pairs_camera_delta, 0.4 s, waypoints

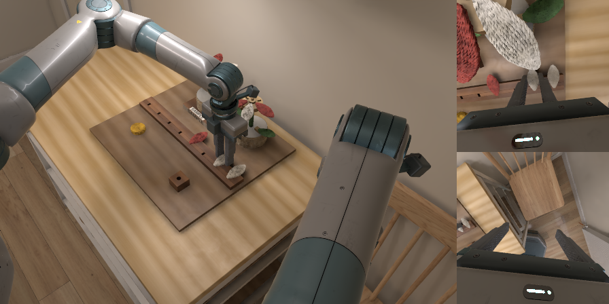R 161 161 643, 0 67 74, 8 74 -67, 128. L -11 13 1099, 0 67 74, 65 57 -51, 30. Base. Camera 862, 0 -67 -74

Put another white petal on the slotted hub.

R: position x=+0 y=+0 z=+0 rotation rx=+0.1 ry=+0.0 rz=+0.0 | L: position x=+0 y=-15 z=-18 rotation rx=+0.1 ry=+0.0 rz=-0.1 grip=-10 | base forward=+0 left=+0 turn_left=+0.0
